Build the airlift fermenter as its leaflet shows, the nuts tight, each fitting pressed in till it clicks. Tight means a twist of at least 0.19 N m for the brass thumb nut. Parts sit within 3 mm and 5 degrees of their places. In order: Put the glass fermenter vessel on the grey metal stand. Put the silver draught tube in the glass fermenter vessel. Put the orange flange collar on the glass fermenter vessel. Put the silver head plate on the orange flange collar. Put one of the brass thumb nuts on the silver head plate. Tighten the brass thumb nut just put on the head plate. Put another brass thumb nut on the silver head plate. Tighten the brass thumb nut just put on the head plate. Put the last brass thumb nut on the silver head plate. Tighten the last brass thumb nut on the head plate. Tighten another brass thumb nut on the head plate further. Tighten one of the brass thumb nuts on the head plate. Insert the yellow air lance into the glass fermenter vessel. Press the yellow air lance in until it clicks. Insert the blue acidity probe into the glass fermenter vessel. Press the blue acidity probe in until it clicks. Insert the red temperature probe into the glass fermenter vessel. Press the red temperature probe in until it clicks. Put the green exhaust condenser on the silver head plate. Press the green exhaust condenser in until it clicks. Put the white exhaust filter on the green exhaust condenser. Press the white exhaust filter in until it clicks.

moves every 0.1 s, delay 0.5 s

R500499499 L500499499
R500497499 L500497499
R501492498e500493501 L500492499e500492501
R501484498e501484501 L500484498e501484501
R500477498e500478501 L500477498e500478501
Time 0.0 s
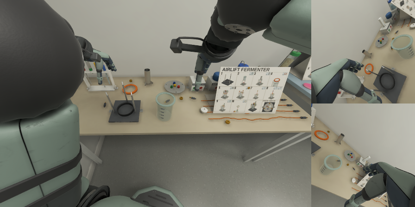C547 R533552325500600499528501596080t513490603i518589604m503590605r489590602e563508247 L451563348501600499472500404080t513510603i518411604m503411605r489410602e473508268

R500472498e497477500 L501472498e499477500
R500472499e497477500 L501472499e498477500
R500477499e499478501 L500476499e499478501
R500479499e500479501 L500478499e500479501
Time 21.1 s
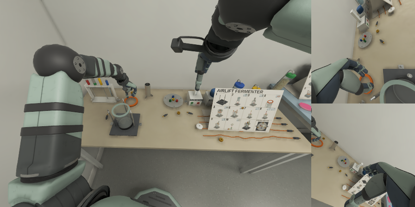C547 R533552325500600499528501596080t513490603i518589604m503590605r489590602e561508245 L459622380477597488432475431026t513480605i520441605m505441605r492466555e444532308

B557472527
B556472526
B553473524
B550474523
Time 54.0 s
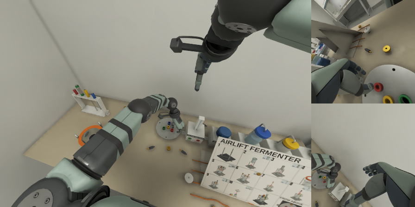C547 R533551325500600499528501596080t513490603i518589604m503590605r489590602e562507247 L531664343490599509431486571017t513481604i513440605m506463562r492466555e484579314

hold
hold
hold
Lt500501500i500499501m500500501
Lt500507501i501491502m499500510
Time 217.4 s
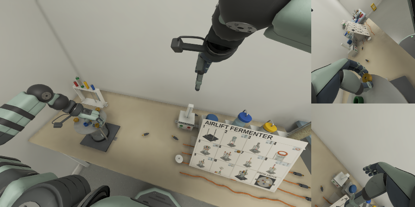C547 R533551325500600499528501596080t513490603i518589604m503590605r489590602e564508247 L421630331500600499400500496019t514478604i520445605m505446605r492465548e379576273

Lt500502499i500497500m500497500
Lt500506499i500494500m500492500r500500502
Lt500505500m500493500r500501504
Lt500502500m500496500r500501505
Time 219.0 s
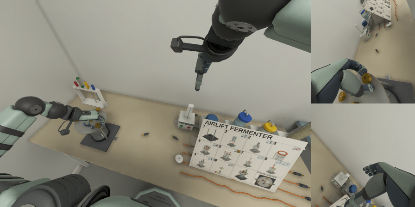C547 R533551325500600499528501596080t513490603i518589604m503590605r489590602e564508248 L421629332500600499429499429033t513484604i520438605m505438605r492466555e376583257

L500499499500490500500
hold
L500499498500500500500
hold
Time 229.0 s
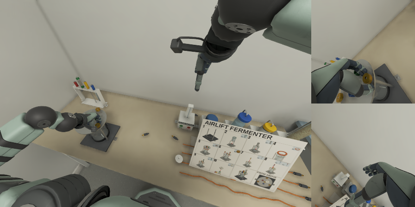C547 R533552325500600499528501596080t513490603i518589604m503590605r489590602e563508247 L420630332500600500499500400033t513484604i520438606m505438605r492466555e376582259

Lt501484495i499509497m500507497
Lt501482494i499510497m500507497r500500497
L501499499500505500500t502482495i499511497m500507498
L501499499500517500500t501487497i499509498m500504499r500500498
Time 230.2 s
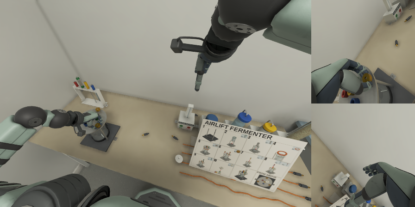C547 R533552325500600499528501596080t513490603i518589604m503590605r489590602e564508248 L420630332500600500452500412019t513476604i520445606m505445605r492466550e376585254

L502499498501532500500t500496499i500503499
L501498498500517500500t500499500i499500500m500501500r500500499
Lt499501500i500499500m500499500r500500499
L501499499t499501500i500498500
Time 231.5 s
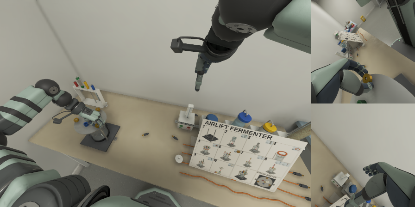C547 R533552325500600499528501596080t513490603i518589604m503590605r489590602e564508247 L421630331500600499401500511026t513480604i520442605m505442605r492465549e382573280

L500499498500456500500r500500501
L501499499500448500500
L501499499500445500500
L501499499500445500500
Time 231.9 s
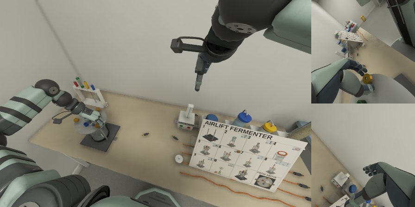C547 R533552325500600499528501596080t513490603i518589604m503590605r489590602e563508247 L421630331500600500400500509033t513484604i520438605m505438605r492466554e381573278

L501499499500444500500
L501499500501447500500
L500499500501456500500
L500499499501468500500
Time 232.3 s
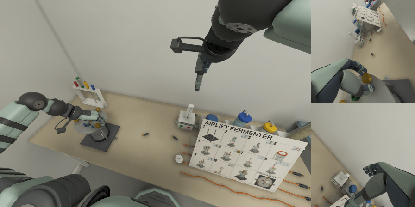C547 R533551325500600499528501596080t513490603i518589604m503590605r489590602e564508247 L420630331500600500412499453033t513484604i520438605m505438605r492466555e377581262

L500499499501483500500
hold
hold
hold
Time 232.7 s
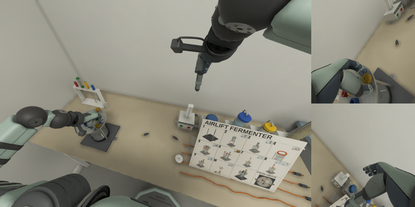C547 R533552325500600499528501596080t513490603i518589604m503590605r489590602e563508248 L420630332500600500478500403033t513484604i520438605m505438605r492466555e376584257

hold
hold
Lt500497500i500503500m500502500
Lt500495500i500505500m500504500
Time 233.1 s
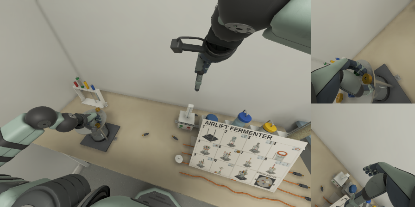C547 R533552325500600499528501596080t513490603i518589604m503590605r489590602e563508247 L420630332500600501499501400033t513484604i520438605m505438605r492466555e376582259

Li500505500m500504500
Lt500496500i500504500m500504500
Lt500499500i500501500m500501500
Lt500493499i500504499m500503499r500500499
Lt501486496i499508498m500506498r500500497
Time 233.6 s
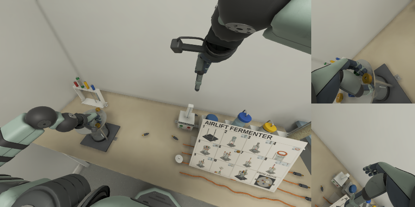C547 R533552325500600499528501596080t513490603i518589604m503590605r489590602e563508247 L420630332500600501499501400032t513483604i520438605m505438605r492466555e376582259

Lt501489497i499506498
Lt500493498i499504499m500503499
Lt500491498i499505499m500503499r500500498
Lt501488497i499506499m500504499r500500498
Lr500500498e501506502
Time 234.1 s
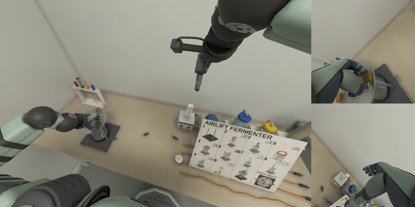C547 R533552325500600499528501596080t513490603i518589604m503590605r489590602e563508248 L420630332500600501499501400022t513478604i520444605m505443605r492466555e376582259

L501499499500508500500t501487496i499507498m500506498r500500498
L501499499500520500500t501488497r500500498
L501499499499533499500t500489497i500506498m500504499r500499498
L501499499500543500500t500490498i500505499r500499498
L501499499500550500500t499491498m500503499
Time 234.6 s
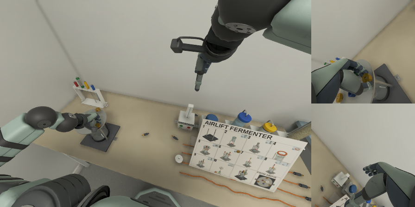C547 R533552325500600499528501596080t513490603i518589604m503590605r489590602e563508248 L420630332500600501499501400019t513477604i520445605m505445604r492466551e376582259

L501499499500552500500t499492498i499504499r500499499
L501500499500552500500t499494498i499504499m500503499
L501500499501552500500t499495499i499503499m500502500
L501499499501552500500t499496499m500501500r500500501
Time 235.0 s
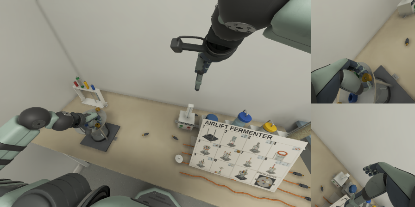C547 R533551325500600499528501596080t513490603i518589604m503590605r489590602e563508248 L420630332500600500473500404018t514476604i520446605m505445604r492466549e376586256

L501499499500552500500r500500502
L502500499500541500500
L502499499500525500500e514481528
L501499498500515500500t498493498m500502499
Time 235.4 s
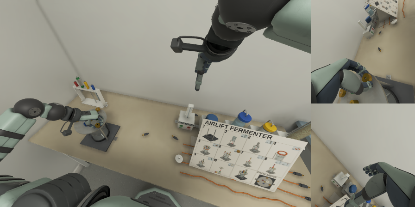C547 R533551325500600499528501596080t513490603i518589604m503590605r489590602e564508248 L420630332500600499416500445019t513477604i520445605m505445605r492465547e377583261

L502499499501511501500t499490497i500504499m500503499r500500499e509483512
L502500499500511501500t499489497i500505499m500504499e508478511
L502499500501510500500t499486497i500505499m500504499r500500498e511468509
L501499499500510500500t499485496i499506498m500505498e513463508
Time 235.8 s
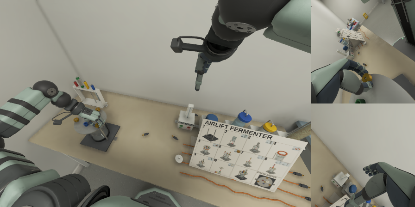C547 R533551325500600499528501596080t513490603i518589604m503590605r489590602e563508247 L421630331501600500401501511020t514478604i520445605m505445605r492464549e382573279

L500498498501510501500t498487497i499505499m500504499r500499499e515465508
L501499498500510501500t498491498i499504499m500503499e516470509
L501499499500510500500t498494498i499503499m500502499
L501499499501516500500t497496499i499502500m500501500r500501501
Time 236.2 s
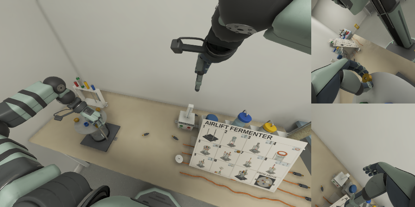C547 R533552325500600499528501596080t513490603i518589604m503590605r489590602e564508247 L421630332501600500404501529019t514477604i520446605m505446605r492464548e385566285

L501499499501527500500t497497499r500501502
L501498498500535500500t497498500i500501500m500501500r500501503
L501499499500540501500t498499500m500501499r500501503
L501499499500543500500r500501503
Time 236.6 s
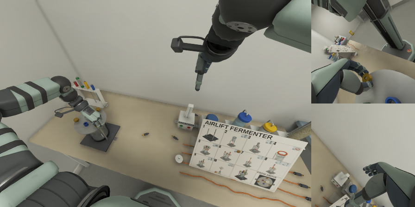C547 R533551325500600499528501596080t513490603i518589604m503590605r489590602e563508247 L421630331500600500410500543018t514477604i520446605m505445605r492464547e391552288

L500499499501544500500t499498499
L500499499501542500500r500500502
L501498499501540499500t500499500m500501500
L502498499500535499500t500496499m500502499
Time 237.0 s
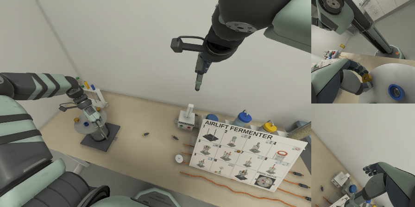C547 R533551325500600499528501596080t513490603i518589604m503590605r489590602e564508247 L421630331500600500430500571020t513477604i520445606m505444605r492465549e409537298

L502498499500531500500t500495499i500502499
L503498499500521499500t500498500i500501500m500501500
L503498498t499500500i500499500m500499500
L501499498500502499500t499501500
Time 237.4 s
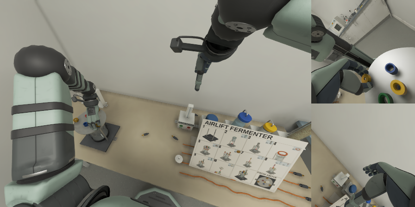C547 R533551325500600499528501596080t513490603i518589604m503590605r489590602e563508247 L420630331499600500483500598021t512478604i520445606m505444605r492466552e441533309

Lt500502500i499500500m500499500
Lt500502500i500499500m500498500
Lt500503500i500498500m500497500
Lt500505500i500494500m500495500
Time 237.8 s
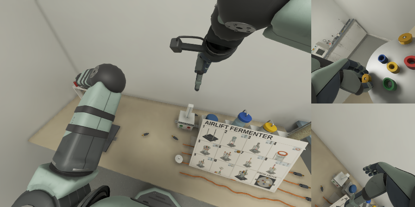C547 R533551325500600499528501596080t513490603i518589604m503590605r489590602e562507247 L420630331499600500526500597021t513478604i520445606m505444605r492465553e467547315

Lt500503500r500501501
L500499498t500502500r500501502
hold
L500499498500491500500r500500502
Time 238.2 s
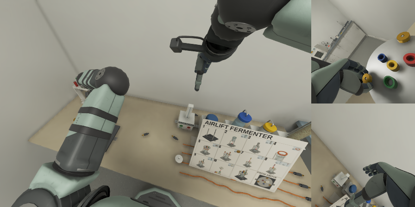C547 R533551325500600499528501596080t513490603i518589604m503590605r489590602e563508247 L420630331500600500527500596024t512480605i520444606m505443605r492465553e468549315

L501499498500479500500
L500499499500465500500
L499500499500455500500
L499500499501450500500
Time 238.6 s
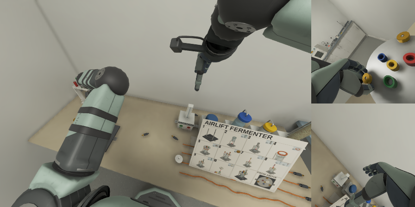C547 R533551325500600499528501596080t513490603i518589604m503590605r489590602e563508247 L420630331500600500527500596032t512483605i520438606m505438605r492466554e468549315

L500499498500449500500
L501498498500449500500
L502498498500449500500
L502499498500448500500
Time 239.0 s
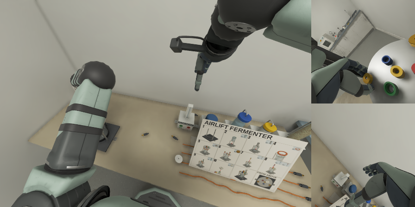C547 R533551325500600499528501596080t513490603i518589604m503590605r489590602e562508247 L420630331500600500500500600033t512484605i520438606m505438605r492466555e454544315

L501499499500449500500
L499499499500449500500
L499499499500449500500
L500499498501449500500
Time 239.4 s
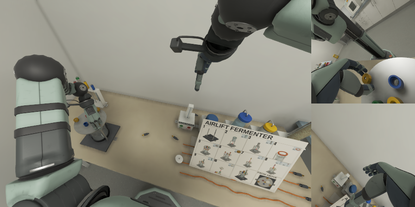C547 R533551325500600499528501596080t513490603i518589604m503590605r489590602e564508247 L421630331500600500427500568033t512484605i520438606m505438605r492466556e423536306

L501499498501449500500
L501499499500449501500e506483486
L500499499500449501500e518485496
L500499500501449500500
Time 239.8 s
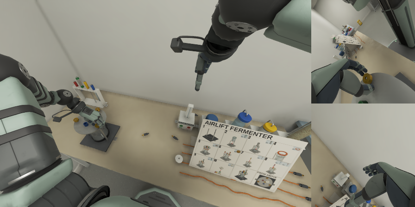C547 R533551325500600499528501596080t513490603i518589604m503590605r489590602e563508247 L421630331500600500401500510033t512484605i520438606m505438605r492466556e416531298

L500499500501449500500
L500498499501455500500
L500498498500463500500
L500499499501477500500
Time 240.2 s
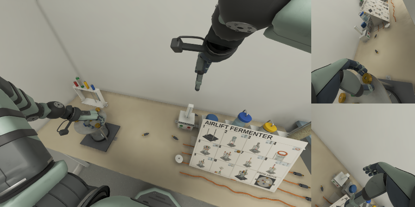C547 R533551325500600499528501596080t513490603i518589604m503590605r489590602e563508247 L421630331500600500420500440033t512484605i520438606m505438605r492466556e415524290

L500499500501490501500
hold
L500499499500500500500
hold
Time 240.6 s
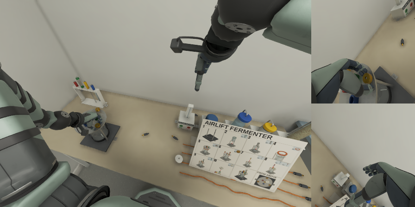C547 R533552325500600499528501596080t513490603i518589604m503590605r489590602e563508247 L420630331500600500478500402033t512484605i520438606m505438605r492466556e424518289

hold
L502500499
L503501499t500498500i500503499m500501500
Lt500495500i500507499m500504500
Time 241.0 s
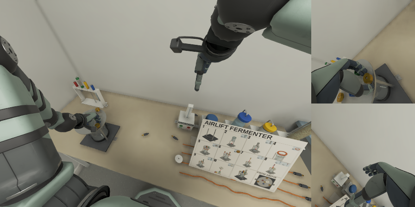C547 R533552325500600499528501596080t513490603i518589604m503590605r489590602e563508247 L420630331500600501499501400033t512484605i520438606m505438605r492466556e430517291

Lt500495500i500506500
Lt500495500m500504500
Lt500498500i500499500m500501500
L501499499t501492498i499502499m500503499r500500499
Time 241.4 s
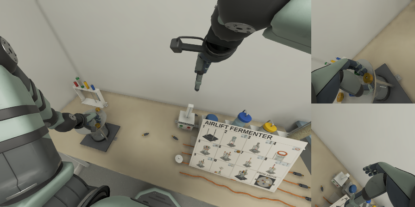C547 R533551325500600499528501596080t513490603i518589604m503590605r489590602e563508247 L420630332500600501499501400033t512484605i520438606m505438605r492466556e431517291

Lt501485496i499506498m500505498r500500497
Lt502481494i499508498m500507497
L501499500500502500500t502483494
L501499500500512500500t502482494i499509498m500507498r500500498
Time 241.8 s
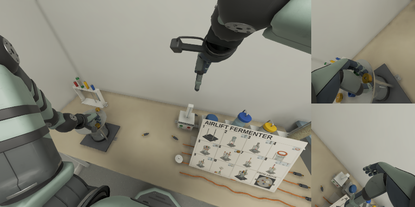C547 R533551325500600499528501596080t513490603i518589604m503590605r489590602e563508247 L420630331500600500499500400023t512479605i520444605m505442605r492466556e431517291

L500499500500525500500r500500498
L500499500500538500500r500500498
L500499500500547500500r500500498
L501498500500551500500t501485496i499507498m500504499r500500498
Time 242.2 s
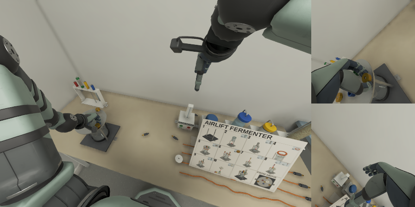C547 R533551325500600499528501596080t513490603i518589604m503590605r489590602e563508248 L421630331500600500499500400019t513476604i520445605m505445604r492466553e431517291

L501498499500552500500t500487496i499506498r500499498
L501498499500553500500t500489497i499505498m500503499r500499498
L501498499500552500500t500491498i500504499m500501500
L502498499500551500500t499492498i500504499r500499499
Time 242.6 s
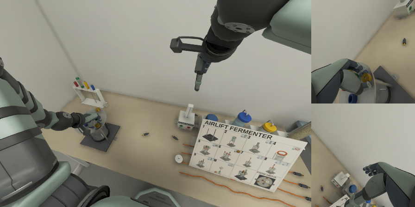C547 R533551325500600499528501596080t513490603i518589604m503590605r489590602e563508248 L421631331500600500468500405018t513476604i520446605m505445604r492466551e422519289

L502498498500552500500t500490497m500502499r500499499
L501498498500552500500t500491498r500499499
L501498499500551500500t500492498
L501498498500551500500t500491498
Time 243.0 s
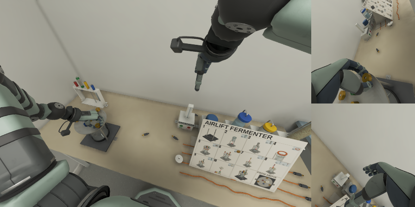C547 R533551325500600499528501596080t513490603i518589604m503590605r489590602e564508247 L421630331500600500412500452019t513477604i520445605m506445604r492465548e416525293

L501498498500551501500t500489497i499506499m499503499
L501498498500551501500t500488497m499504499
L501498498500551500500i499507499m500505499
L501499498500551500500t500490497i499507498m500504499
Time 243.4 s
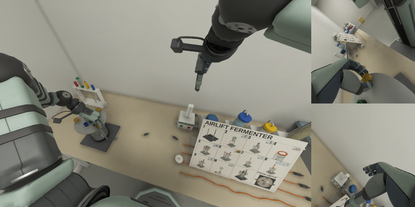C547 R533551325500600499528501596080t513490603i518589604m503590605r489590602e564508247 L421630331500600500403500524019t513477604i520445605m506445604r492464547e419533301

L501498498500549500500t499494499i499504499m500502500e572517511
L501498498500542501500t499496499i500503499m500501500r500500501
L501498499500534500500t500497500i500502500
L500499499500520500500t500499500i500501500m500500499
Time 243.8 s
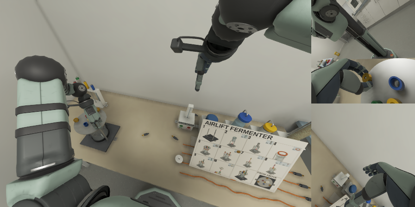C547 R533551325500600499528501596080t513490603i518589604m503590605r489590602e564508247 L421630331500600500445500583019t513476604i520444605m505445604r492464547e432539311

Lt501500500i500501500r500500499
L499499499t500501500i500500499m500499500r500500499
hold
Lt500501500i500499500m500498501
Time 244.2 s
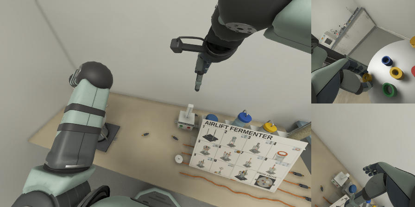C547 R533552325500600499528501596080t513490603i518589604m503590605r489590602e563508247 L420630331500600500516500599019t512477605i520444606m505445605r492464547e465549316

Lt500503499i500497500m500496500
Lt500506500i500494500m500493500r500501502
Lm500495500r500502505
Li500497500m500498500r500502505
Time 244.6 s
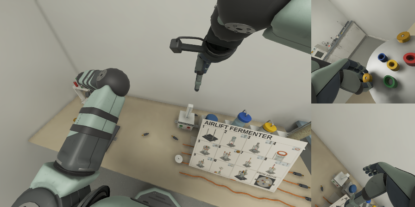C547 R533552325500600499528501596080t513490603i518589604m503590605r489590602e563508247 L420630331500600500527500596021t512478605i520444606m505444604r492464547e468550316

L500499498500498500500r500501505
L500500498500488500500r500500504
L500500498500475500500
L500500499501462500500r500500502
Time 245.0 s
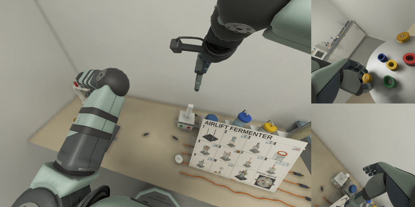C547 R533552325500600499528501596080t513490603i518589604m503590605r489590602e563508247 L420630331500600500527500596028t512481604i520440605m505440605r492464547e468550316

L499499498501454500500
L500499498500449500500
L501499498500448500500
L502499498500448500500e446487476
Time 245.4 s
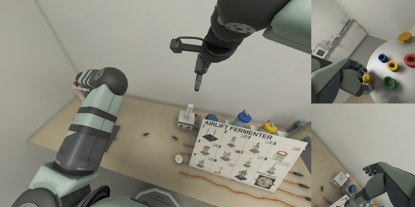C547 R533552325500600499528501596080t513490603i518589604m503590605r489590602e562508247 L420630331500600499516501599034t512484605i520437605m505438605r492466554e459547316

L502499498501449500500
L501499498501449500500
L500499498500449500500
L500499498500449500500
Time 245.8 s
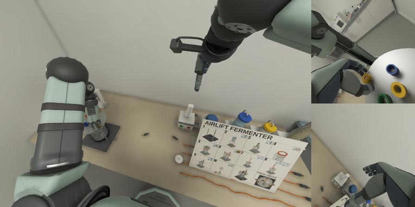C547 R533552325500600499528501596080t513490603i518589604m503590605r489590602e563508247 L420630331500600500460500592034t512484605i520437605m505438605r492466555e438541313

L500500499500449500500
L501500499501449500500
L501499499501449500500
L501499499501449500500
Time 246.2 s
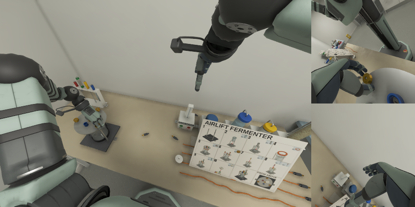C547 R533551325500600499528501596080t513490603i518589604m503590605r489590602e563508247 L421630331500600500409500541034t512484605i520437605m505438605r492466555e420534303

L501499499500449500500e517485495
L500499499500449500500
L500500500500451501500
L501499500501458501500
